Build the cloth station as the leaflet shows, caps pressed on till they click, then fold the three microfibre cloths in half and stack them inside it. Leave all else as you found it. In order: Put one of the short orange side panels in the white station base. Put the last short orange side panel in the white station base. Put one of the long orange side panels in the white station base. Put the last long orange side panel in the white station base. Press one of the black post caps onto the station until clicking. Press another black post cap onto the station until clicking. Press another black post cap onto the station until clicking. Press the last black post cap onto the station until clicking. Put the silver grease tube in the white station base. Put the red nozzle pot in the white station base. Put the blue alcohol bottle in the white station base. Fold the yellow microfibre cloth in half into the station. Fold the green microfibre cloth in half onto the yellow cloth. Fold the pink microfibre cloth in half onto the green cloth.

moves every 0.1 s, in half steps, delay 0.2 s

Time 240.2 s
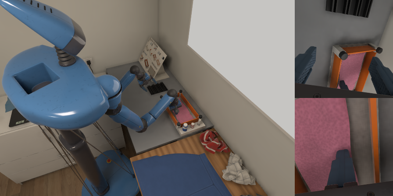C544 R547781489520598507408521467000e477744434 L498747534549585518580448529094e409743498

R498450486503500488500
R496450483506500487500
R495452479506500487540
R495454475503500488540
R496458471503500488540
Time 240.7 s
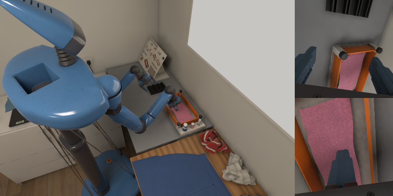C544 R546767486528595511410530468000e475745432 L498747534549585518580448529094e409743498

R496462465504500486540
R497464463504500486540
R495464461503500488540
R495464463503500488540
R498470471503500490529
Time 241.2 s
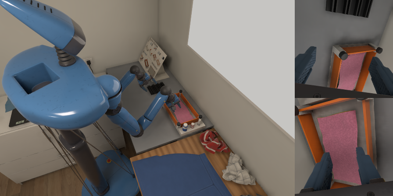C544 R544754477541590515415544469058e470748426 L498747534549585518580448529094e409743498

R499480480503500492500
R500490488
hold
hold
hold
